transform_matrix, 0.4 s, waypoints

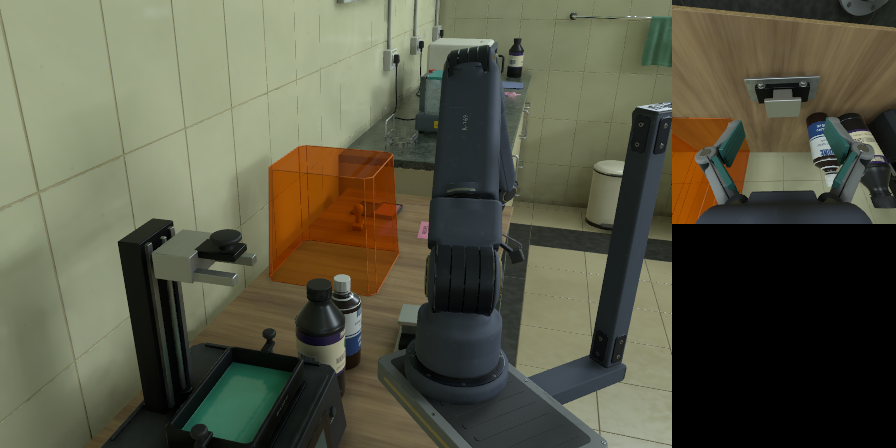R 459 -243 143, 23 30 -93, -77 63 1, 96. Camera -408 422 730, 83 -40 -39, -44 -90 -1
matrix: -0.591 -0.774 0.228 0.459 -0.715 0.633 0.297 -0.243 -0.374 0.013 -0.927 0.143; gripper: 0.096

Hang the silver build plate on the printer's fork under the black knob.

matrix: -0.587 -0.776 0.231 0.460 -0.721 0.631 0.288 -0.242 -0.369 0.003 -0.929 0.126
